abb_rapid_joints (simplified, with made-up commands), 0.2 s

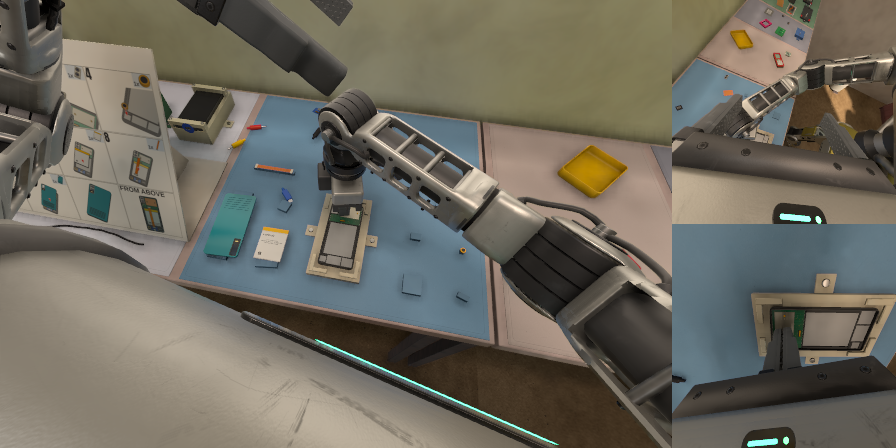R joints 53 -12 -73 64 -133 94 136, 395 127 26, 0 0 -100, -91 -41 0, 1. L joints 48 48 -9 135 -73 88 6, 319 117 380, 18 -78 -60, -94 -31 13, 110. Torso joints 455. Base. Head 22 60. Camera 102 25 501, 46 19 -87, 38 -93 0
T_ROB_R: MoveAbsJ [52.9,-12.5,-73.4,64.4,-133.2,93.7,135.6], v10, fine, tool0;
T_ROB_R: g_MoveTo 1.0;
T_ROB_L: MoveAbsJ [47.6,48.5,-8.8,134.8,-73.2,88.1,6.2], v10, fine, tool0;
T_ROB_L: g_MoveTo 110.0;
Set_torso [454.8];
Set_base [0.0,0.0,0.0];
Set_head [22.0,60.0];

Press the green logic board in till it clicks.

T_ROB_R: MoveAbsJ [52.9,-12.5,-73.5,64.3,-133.1,93.7,135.5], v10, fine, tool0;
T_ROB_R: g_MoveTo 8.0;
T_ROB_L: MoveAbsJ [47.4,48.5,-8.8,134.9,-73.3,88.0,6.2], v10, fine, tool0;
Set_base [-0.2,-0.1,0.0];
Set_head [21.9,59.9];
